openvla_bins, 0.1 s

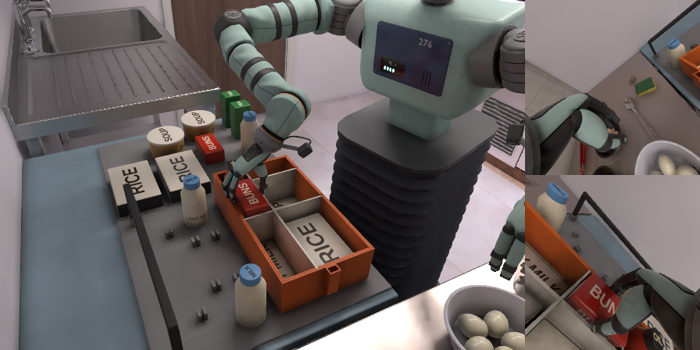R -32 41 870, -1 81 59, -91 23 -34, 50, tips 12 6 105, 17 68 105, 3 69 105. L 317 111 529, -1 81 59, 71 -41 58, 19, tips 13 -23 105, 18 -55 105, 3 -56 105. Base. Camera 649, 0 -81 -59

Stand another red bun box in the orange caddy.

128 128 128 128 128 128 116 128 121 128 128 133 128 128 130 128 128 128 128 128 128 128 62 128 128 128 128 128 128 128 128 128 128 128 128
